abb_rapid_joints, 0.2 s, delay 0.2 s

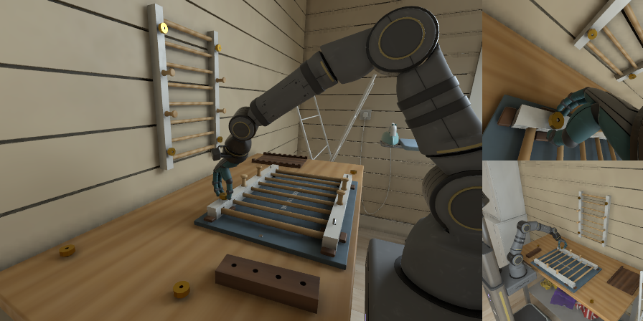R joints 2 20 -1 102 -24 33 45, 539 -49 59, -11 6 -99, 86 -50 -13, 36, tips 13 15 104, 20 63 105, 5 63 105. Torso joints 494. Base. Camera 216 474 309, 45 -86 -24, -89 -46 0
MoveAbsJ [2.2,20.4,-0.7,102.3,-24.2,32.8,44.8], vmax, fine, tool0;
g_MoveTo 36.1;
Set_thumb [12.5,14.8,104.0];
Set_index [20.2,63.5,105.2];
Set_middle [5.4,63.5,104.9];
Set_torso [493.6];
Set_base [0.0,0.0,0.0];

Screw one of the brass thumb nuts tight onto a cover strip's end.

MoveAbsJ [-1.1,19.4,-3.5,105.0,-29.2,29.3,51.1], vmax, fine, tool0;
g_MoveTo 24.7;
Set_thumb [12.6,20.2,104.0];
Set_index [20.2,56.1,105.2];
Set_middle [5.4,56.6,105.0];
